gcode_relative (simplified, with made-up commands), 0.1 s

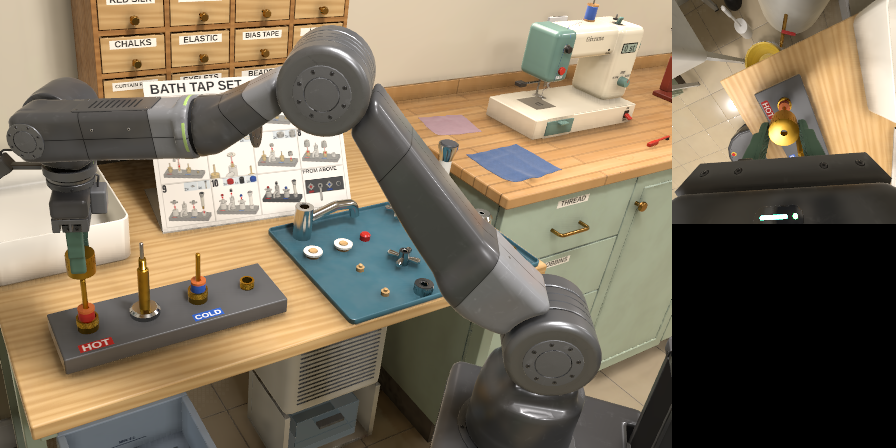R 722 56 169, 0 0 -100, 50 -86 0, 40. Camera 158 769 760, 22 -83 -51, -95 -30 9

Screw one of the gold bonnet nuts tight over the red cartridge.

G91 G1 X-0.5 Y0.0 Z-10.0 A0.0 B0.0 C0.0 S30.4
